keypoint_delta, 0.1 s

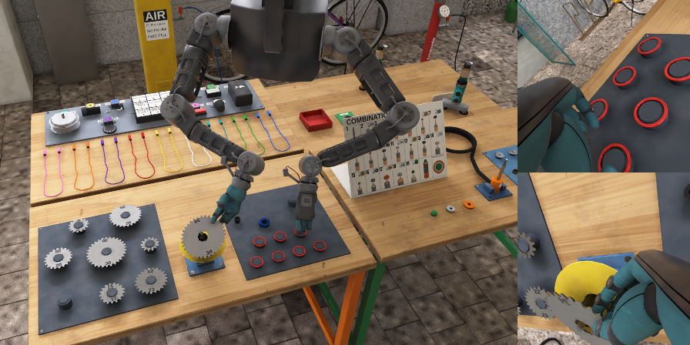R -127 1158 1104, -52 14 -84, -5 98 20, 0, tips 14 41 123, 24 54 124, 5 52 124, -11 43 56. L 161 1265 1178, -1 100 -1, 11 1 99, 30, tips 16 -16 107, 16 -78 108, 6 -43 74, -10 -40 66. Base. Camera 1303, 1 65 76, 100 -2 0

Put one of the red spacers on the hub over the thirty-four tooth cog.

R500500500500494499499503501t501522490i498492497m500489494r500500500 L502513502500500495501500504t500500500i500500500m500500500r500500500 B500500500
